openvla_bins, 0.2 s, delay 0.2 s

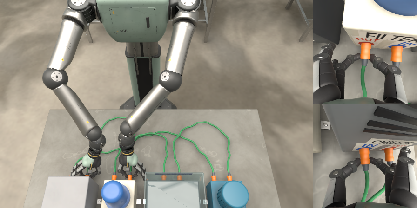R -353 370 1211, -33 84 43, -93 -20 -31, 17, tips 0 -18 144, 23 88 141, 0 17 146, -23 77 146. L -136 368 1210, 2 89 45, -100 2 0, 17, tips 0 19 144, 23 -77 145, 0 -16 146, -23 -78 145. Base. Camera 1286, -1 -50 -86

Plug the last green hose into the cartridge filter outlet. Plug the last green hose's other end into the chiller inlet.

128 127 127 128 128 128 41 128 127 128 128 128 128 128 129 128 128 128 128 128 127 127 128 128 128 40 128 129 128 128 128 128 128 127 127 128 128 128 128 128 128
